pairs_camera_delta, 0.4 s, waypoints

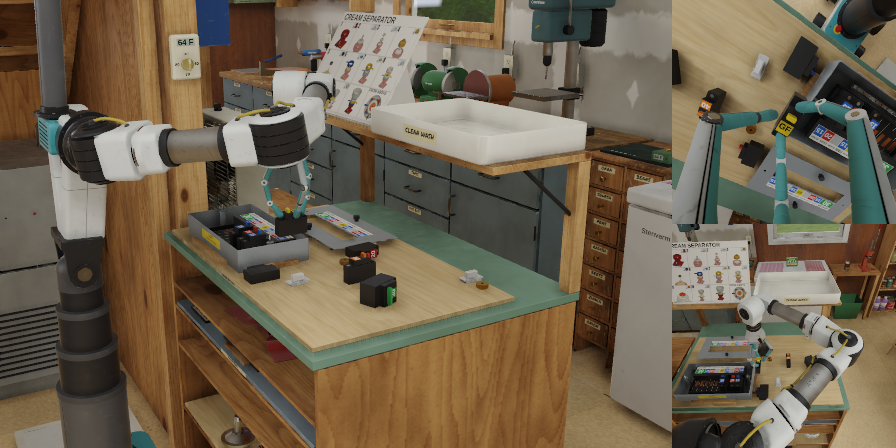R -101 -27 1876, 1 95 30, -50 -25 83, 35, tips 0 -16 196, 26 10 199, -25 9 199. Base. Camera 1558, -1 -95 -30

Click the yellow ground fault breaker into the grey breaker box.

position x=-36 y=-14 z=+40 rotation rx=+1.1 ry=-41.1 rz=-12.7 grip=-15 thumb thumb_x=+0 thumb_y=+0 thumb_z=+0 index index_x=-15 index_y=-3 index_z=-4 middle middle_x=+15 middle_y=-2 middle_z=-4 | base forward=+0 left=+0 turn_left=+0.0
